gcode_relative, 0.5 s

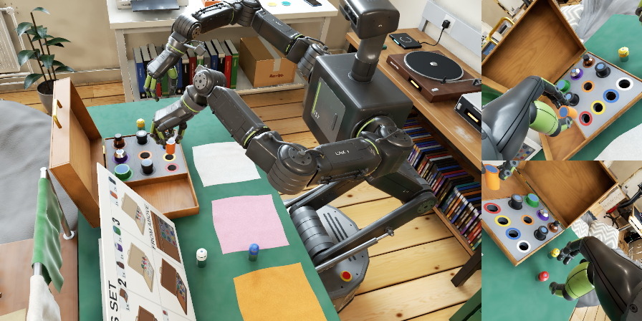R 543 -266 904, 0 1 -100, 94 34 0, 43, tips 15 18 125, 23 76 125, 6 76 125, -10 40 66, -22 39 59. L 565 -22 919, 0 -1 -100, -98 21 0, 19, tips 16 -27 125, 24 -60 126, 6 -63 125, -10 -43 56, -22 -41 51. Base. Camera 672 798 1635, -27 -67 -69, -95 30 8

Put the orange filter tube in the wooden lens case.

T2 G91 G1 X38.7 Y-39.6 Z-7.6 A1.0 B1.8 C-2.7 S4.3
